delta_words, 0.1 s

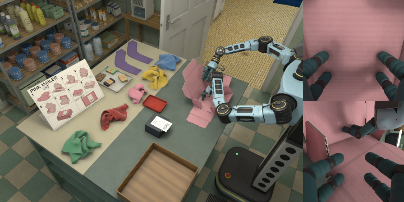R 406 1131 1288, -45 63 -62, -37 -77 -51, 31, tips 18 -22 130, 19 25 131, -19 25 131, -19 -23 130. L 430 1216 1158, 0 100 0, -85 0 52, 73, tips 19 45 131, 19 -45 131, -19 -44 131, -19 45 131. Base. Camera 1233, 1 73 69, 100 -1 0

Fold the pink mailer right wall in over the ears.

R right 20 down 10 near 17 tipnear 1 ccw 4 open 7t501493502i500500500m500500500r500497501 L down 9 near 1 tipaway 0 open 2t500500500i500499500m500500500r500500500 B500500500
